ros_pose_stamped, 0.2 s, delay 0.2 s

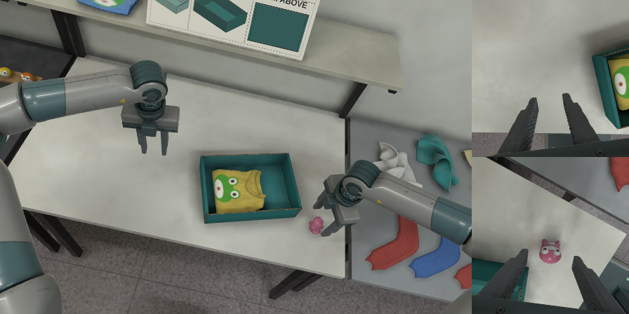R 549 -274 836, 0 0 -100, -94 -34 0, 75. L 588 240 942, 0 1 -100, 17 -99 -1, 42. Base. Camera 108 40 1745, 54 -2 -84, 19 -97 14
right_pose: {position: {x: 0.5492, y: -0.2736, z: 0.8359}, orientation: {x: -0.819, y: 0.574, z: -0.001, w: 0.002}}
right_gripper: {position: 0.0747}
left_pose: {position: {x: 0.5875, y: 0.2404, z: 0.9420}, orientation: {x: -0.996, y: -0.086, z: -0.001, w: 0.003}}
left_gripper: {position: 0.0416}
base: {forward: 0.0000, left: 0.0000, turn_left: 0.000}

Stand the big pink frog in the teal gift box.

right_pose: {position: {x: 0.5494, y: -0.2732, z: 0.7871}, orientation: {x: -0.817, y: 0.577, z: 0.000, w: 0.001}}
left_pose: {position: {x: 0.5873, y: 0.2405, z: 0.9421}, orientation: {x: -0.996, y: -0.086, z: -0.001, w: 0.003}}
base: {forward: 0.0000, left: 0.0001, turn_left: 0.000}
